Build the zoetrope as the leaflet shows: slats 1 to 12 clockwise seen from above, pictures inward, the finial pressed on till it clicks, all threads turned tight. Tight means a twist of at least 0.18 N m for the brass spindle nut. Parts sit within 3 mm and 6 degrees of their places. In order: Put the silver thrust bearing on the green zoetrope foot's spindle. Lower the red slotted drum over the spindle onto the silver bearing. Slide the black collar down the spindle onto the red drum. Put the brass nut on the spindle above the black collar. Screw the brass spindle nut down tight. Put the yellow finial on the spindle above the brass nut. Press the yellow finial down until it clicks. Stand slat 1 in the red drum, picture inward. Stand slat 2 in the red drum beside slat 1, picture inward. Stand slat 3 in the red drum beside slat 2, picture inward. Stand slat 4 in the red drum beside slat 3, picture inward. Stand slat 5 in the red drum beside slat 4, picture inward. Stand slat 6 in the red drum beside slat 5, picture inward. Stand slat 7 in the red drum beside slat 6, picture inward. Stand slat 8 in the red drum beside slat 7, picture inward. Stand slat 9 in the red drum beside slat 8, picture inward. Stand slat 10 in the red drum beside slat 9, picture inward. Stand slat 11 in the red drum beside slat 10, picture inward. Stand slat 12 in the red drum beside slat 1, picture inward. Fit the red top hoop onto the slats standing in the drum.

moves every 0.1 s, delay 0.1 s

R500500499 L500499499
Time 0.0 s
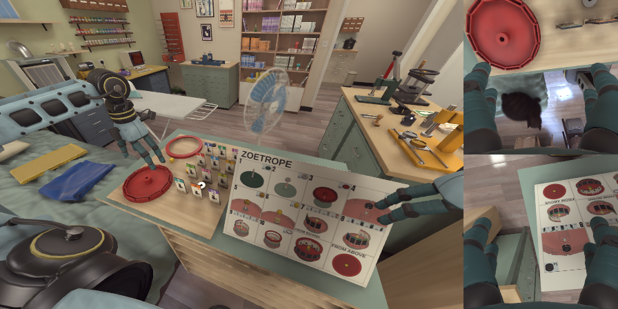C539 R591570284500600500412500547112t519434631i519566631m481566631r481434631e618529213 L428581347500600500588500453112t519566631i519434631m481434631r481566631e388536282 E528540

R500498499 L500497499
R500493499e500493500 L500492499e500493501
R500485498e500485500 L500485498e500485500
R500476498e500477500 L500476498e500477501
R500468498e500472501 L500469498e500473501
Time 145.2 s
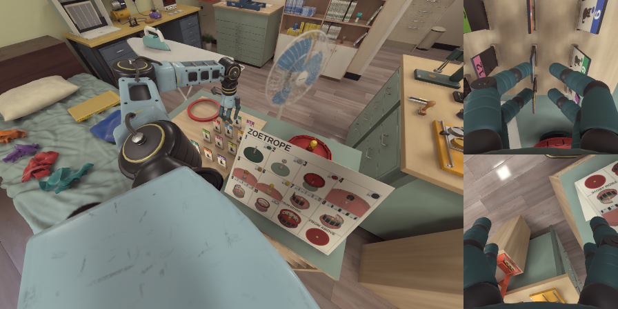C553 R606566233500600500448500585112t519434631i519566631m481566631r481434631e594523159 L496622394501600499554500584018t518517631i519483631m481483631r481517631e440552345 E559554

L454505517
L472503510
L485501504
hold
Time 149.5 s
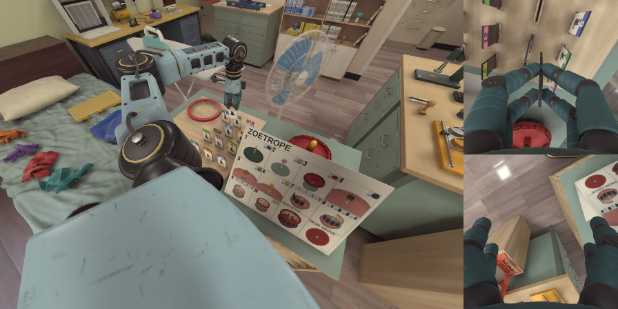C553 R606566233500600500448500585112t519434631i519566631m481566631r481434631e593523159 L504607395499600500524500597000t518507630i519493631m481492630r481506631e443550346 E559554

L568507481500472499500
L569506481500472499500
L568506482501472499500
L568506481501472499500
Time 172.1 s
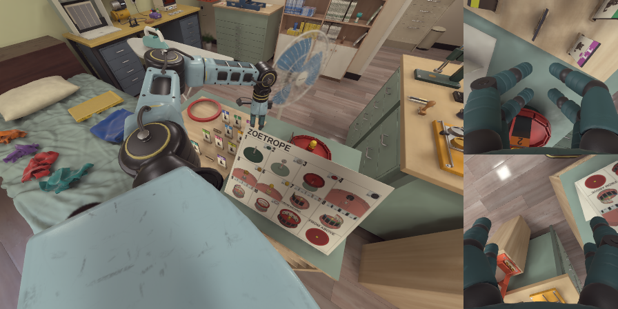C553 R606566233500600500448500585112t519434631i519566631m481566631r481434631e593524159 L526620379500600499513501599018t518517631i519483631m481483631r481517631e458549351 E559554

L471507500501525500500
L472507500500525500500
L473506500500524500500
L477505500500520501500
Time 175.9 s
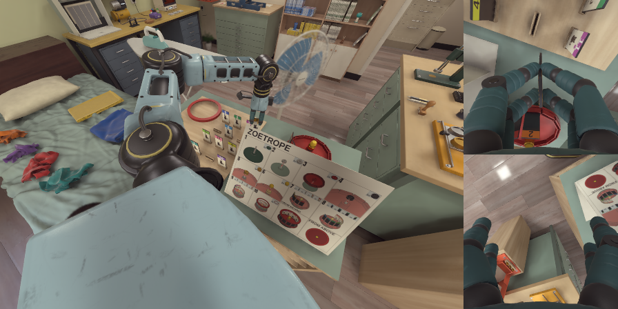C553 R606566233500600500448500585112t519434631i519566631m481566631r481434631e593524159 L529614379500600500520500598000t518506631i519492631m481493631r481508630e457549351 E559554

L542482497500473500500e540490504
L542482497500473500500e541491503
L542481497501473499500
L542481497501474499500
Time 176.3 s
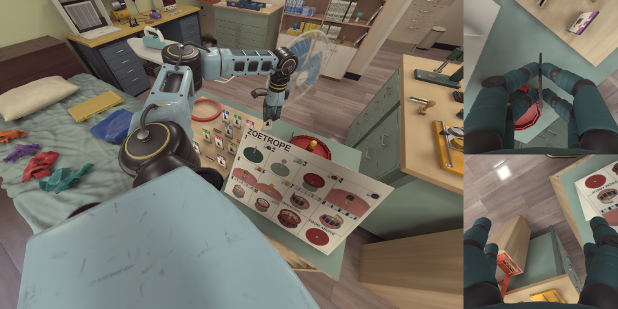C553 R606566233500600500448500585112t519434631i519566631m481566631r481434631e593524159 L542609379499600499492501600000t518506631i519492631m481493631r481508630e469547353 E559554

L542481496501474499500
L541482496501474500500
L541482497500474500500
L541482497500474500500
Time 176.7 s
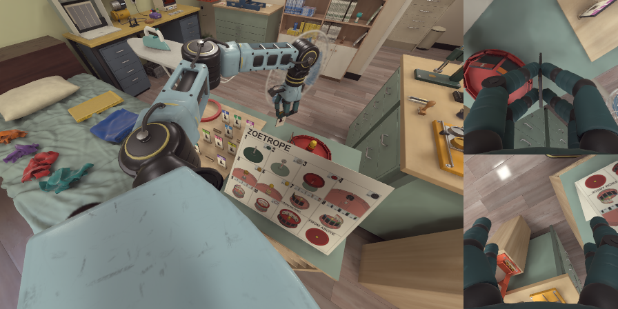C553 R606566233500600500448500585112t519434631i519566631m481566631r481434631e593524159 L555603378499600500465500594000t518506631i519492631m481493631r481508630e481545352 E559554

L538484497500476499500
L534488497501479499500
L525501498501484499500
L516516498501489500500
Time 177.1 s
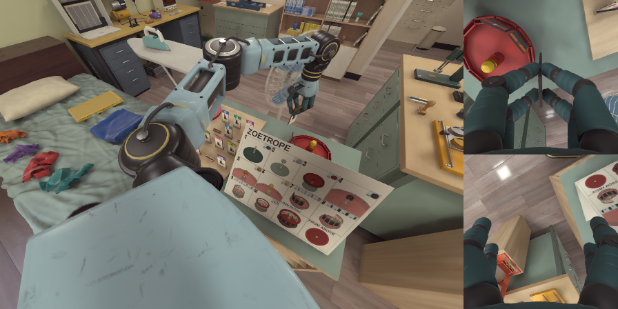C553 R606566233500600500448500585112t519434631i519566631m481566631r481434631e593524159 L567599378500600499442500582000t518506631i519492631m481493631r481508630e494544350 E559554

L508535498
L503548499
L500548500
L499540499
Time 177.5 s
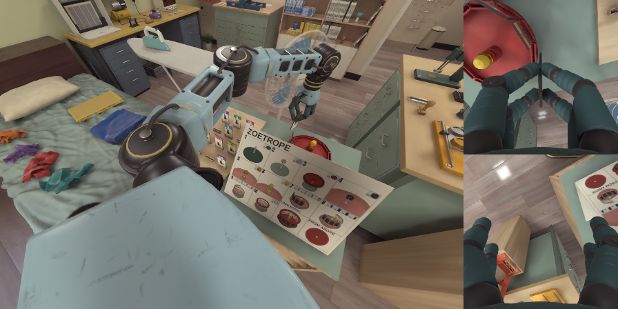C553 R606566233500600500448500585112t519434631i519566631m481566631r481434631e593524159 L570609378499600500437500577000t518506631i519492631m481493631r481508630e499547348 E559554

L499525499
L499514499
hold
hold
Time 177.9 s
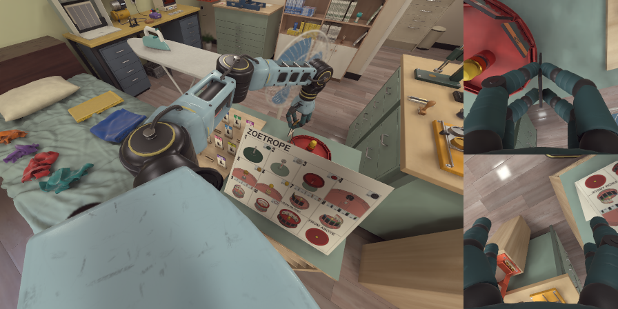C553 R606566233500600500448500585112t519434631i519566631m481566631r481434631e593524159 L570618378499600500437500577000t518506631i519492631m481493631r481508630e500551347 E559554

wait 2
L499499498
L500500497
L502500495
L503501494500501499500
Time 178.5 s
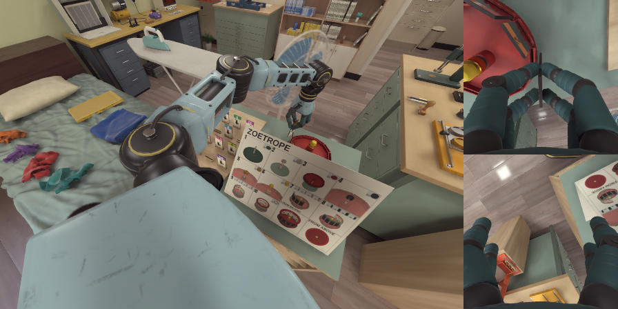C553 R606566233500600500448500585112t519434631i519566631m481566631r481434631e593524159 L570618378500600500437500577000t518506631i519492631m481493631r481508630e500551347 E559554

L503501493
L503502493499502500500
L503503494
L503504494
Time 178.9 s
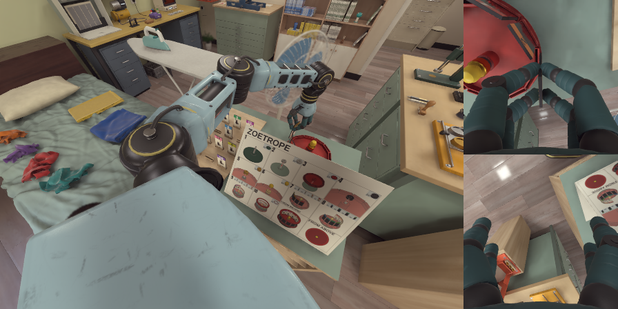C553 R606566233500600500448500585112t519434631i519566631m481566631r481434631e593524159 L572619376500600500438500578000t518506631i519492631m481493631r481508630e501552347 E559554

L502505495
L501506496
L500506497
L499507499
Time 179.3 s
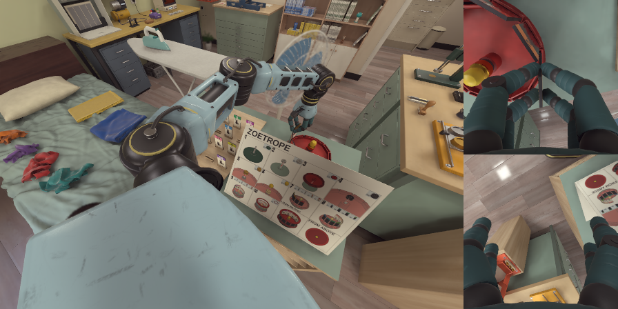C553 R606566233500600500448500585112t519434631i519566631m481566631r481434631e593524159 L572621375500600499438500579000t518506631i519492631m481493631r481508630e502552347 E559554

L499507499
L499507499
L499507499
L499507499
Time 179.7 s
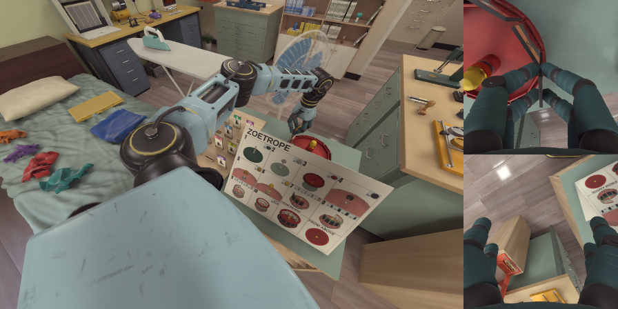C553 R606566233500600500448500585112t519434631i519566631m481566631r481434631e593524159 L573623375500600499438501579000t518506631i519492631m481493631r481508630e503554346 E559554

L499506499
L499506499
hold
hold
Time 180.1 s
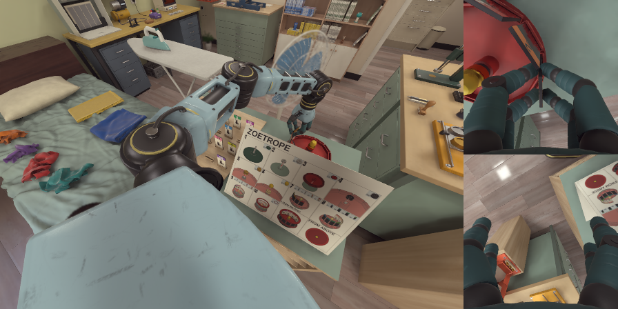C553 R606566233500600500448500585112t519434631i519566631m481566631r481434631e593524159 L573625374500600499438501579000t518506631i519492631m481493631r481508630e503555346 E559554

hold
hold
L494499495500493499500
L490499491500485499500
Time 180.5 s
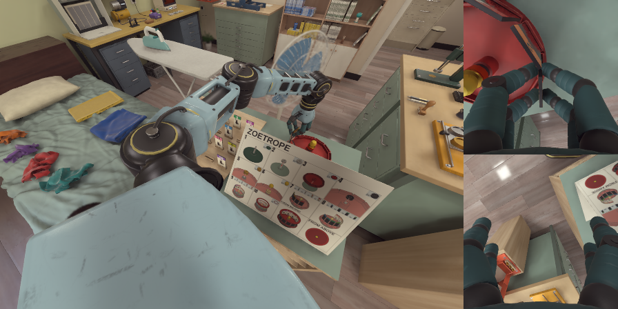C553 R606566233500600500448500585112t519434631i519566631m481566631r481434631e593524159 L573626374500600499438501578000t518506631i519492631m481493631r481508630e503555346 E559554

L486499487500478500500
L485499484500475500500e484494508
L486499483500475500500
L487500482499474500500
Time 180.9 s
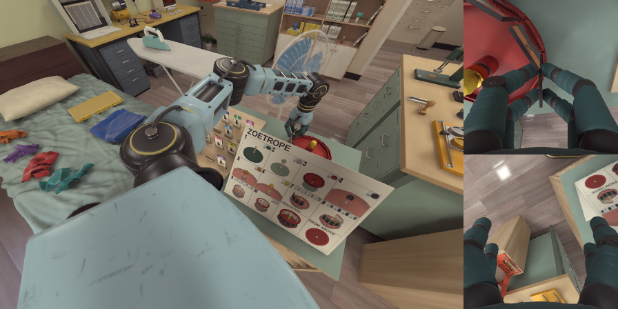C553 R606566233500600500448500585112t519434631i519566631m481566631r481434631e593523159 L569625371500600500423501563000t518506631i519492631m481493631r481508630e498553348 E559554

L489500482499474500500
L490500482499475500500t500486493i500520489m500519490r500482490
L493499486500482500500t500495498i500507497m500507497r500494497
Lt500501500i500499500m500499500r500501500
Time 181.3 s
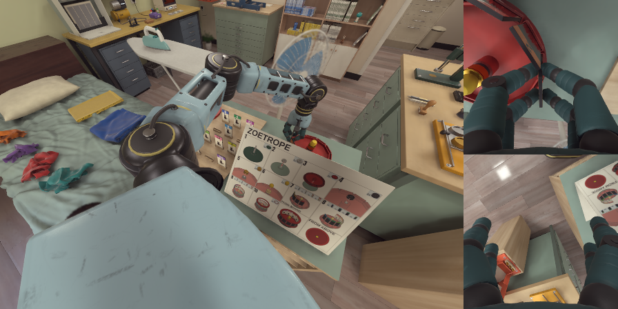C553 R606565233500600500448500585112t519434631i519566631m481566631r481434631e593523159 L566625366501600499409501540000t518506632i519492631m481493631r481508630e493552350 E559554

Lt500503500i500497500m500497500r500503500
Lt500505500i500495500m500495500r500505500
Lt500511499i500491499m500490499r500511500
Lt500509499i500493499m500492499r500508500
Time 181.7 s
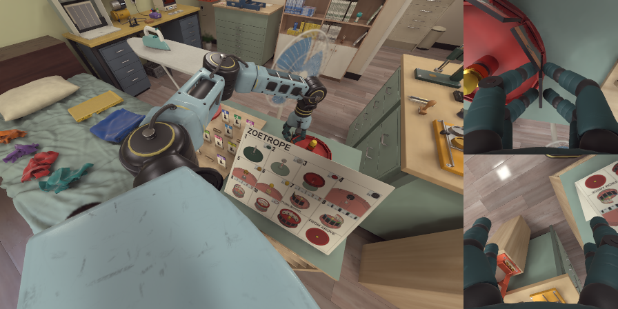C553 R606565233500600500448500585112t519434631i519566631m481566631r481434631e593523159 L566625364501600500406501535007t518511632i519488632m481489631r481512631e491551351 E559554

Lt500505500m500495500r500504501
Li500499500m500499500
Lt500499500r500499500
hold
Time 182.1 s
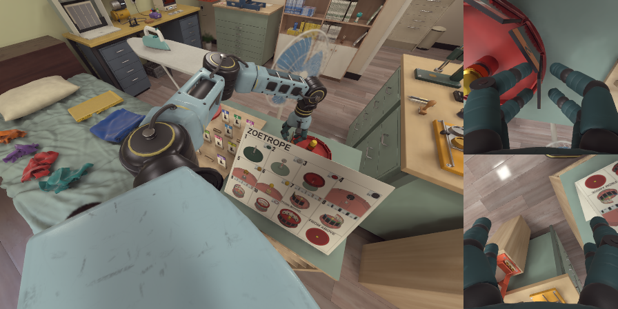C553 R606565233500600500448500585112t519434631i519566631m481566631r481434631e593523159 L566625364501600499406501535019t518518631i519483631m481483631r481518631e491551351 E559554

hold
hold
hold
hold
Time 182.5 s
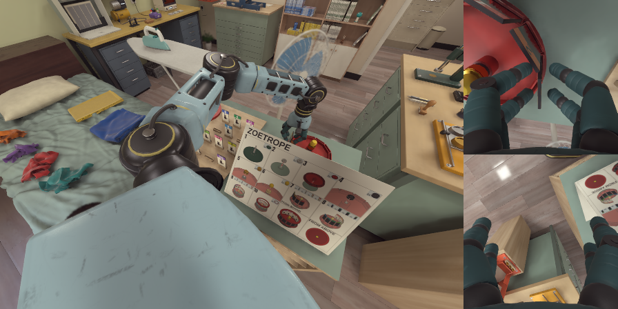C553 R606565233500600500448500585112t519434631i519566631m481566631r481434631e593523159 L566625364501600499406501535018t518517631i519483631m481483631r481517631e492551351 E559554

hold
L499488499
L499475499
L498461500500501500500
L495454502500503500500
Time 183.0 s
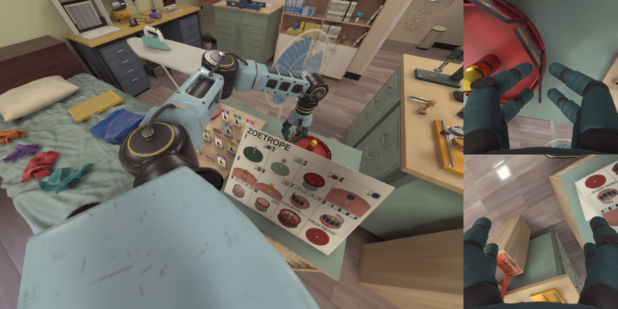C553 R606565233500600500448500585112t519434631i519566631m481566631r481434631e593523159 L565621364501600499406501535018t518517631i519483631m481483631r481517631e491550351 E559554

L490461508500507500500
L484474513500512500500
L476490521500517501500
L470500526500522501500
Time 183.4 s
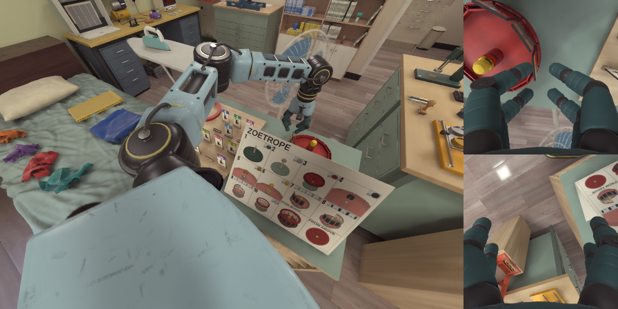C553 R606565233500600500448500585112t519434631i519566631m481566631r481434631e593523159 L563610367501600499409501542018t518517631i519483631m481483631r481517631e488546352 E559554

L465505530500525501500
L464507530500527500500
L463507528500528500500
L463508524500528500500
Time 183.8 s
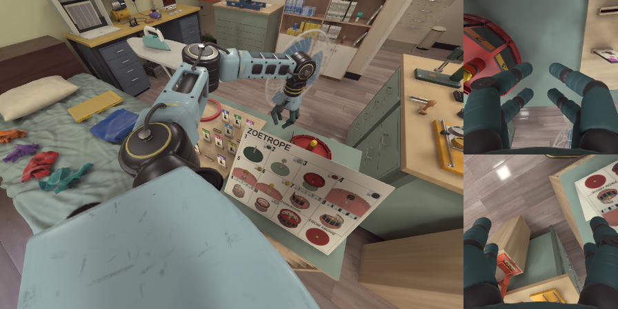C553 R606565233500600500448500585112t519434631i519566631m481566631r481434631e593523159 L553611376501600499423501564018t518517631i519483631m481483631r481517631e481547353 E559554

L464507518501528501500
L464507511501527501500e474501500
L464507505501527500500e473500499
L464506501500527500500
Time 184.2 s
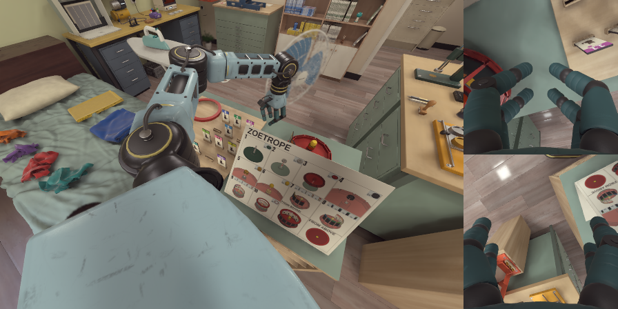C553 R606566233500600500448500585112t519434631i519566631m481566631r481434631e593524159 L542614382500600499446501584018t518517631i519483631m481483631r481517631e472549353 E559554

L464506499500528500500
L464506497500528500500
L465506497500528501500
L465506496500527501500
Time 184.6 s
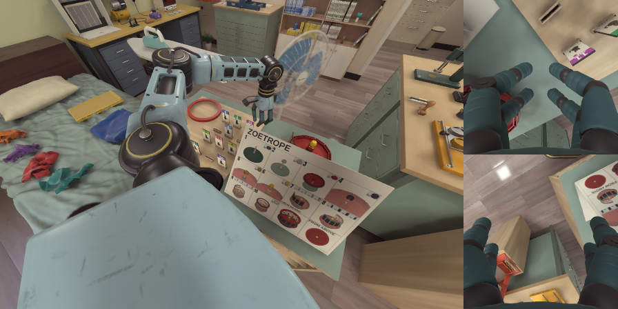C553 R606566233500600500448500585112t519434631i519566631m481566631r481434631e593524159 L530617382500600500476500597018t518517631i519483631m481483631r481517631e460549352 E559554

L465506493500527501500
L465507489500527500500
L465507483500528500500
L465507478500528500500
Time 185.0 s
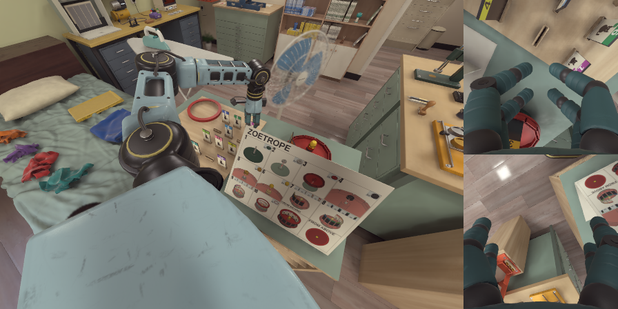C553 R606566233500600500448500585112t519434631i519566631m481566631r481434631e593524159 L520619380500600500501500600018t518517631i519483631m481483631r481517631e453550350 E559554

L466507472500528500500
L466508468500528500500
L466508465499527500500
L468508465499526500500
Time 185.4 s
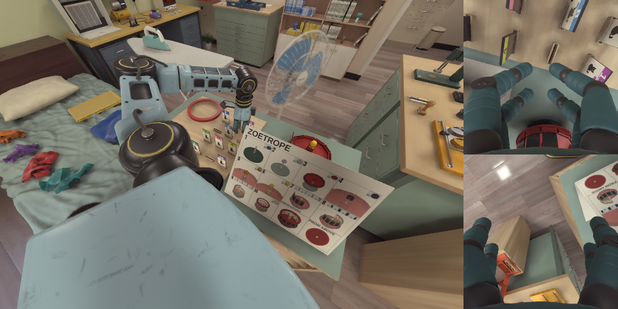C553 R606566233500600500448500585112t519434631i519566631m481566631r481434631e593524159 L510621372500600501531499595018t518517631i519483631m481483631r481517631e441551345 E559554

L473506470499522500500e473504480
L479505477500517500500e480504485
L487503485
hold
